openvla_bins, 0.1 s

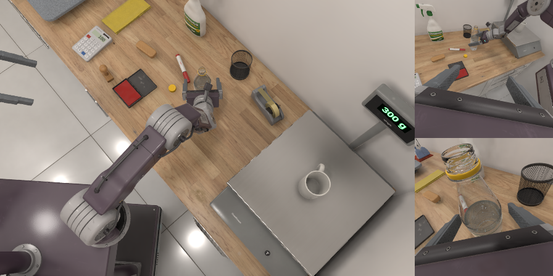R -21 -211 1291, -4 -61 79, 100 -4 2, 110. L -500 -158 959, 79 13 60, 8 94 -32, 110. Camera 1246, 0 -31 -95

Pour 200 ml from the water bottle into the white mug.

128 128 128 128 128 128 162 128 128 128 128 128 128 255
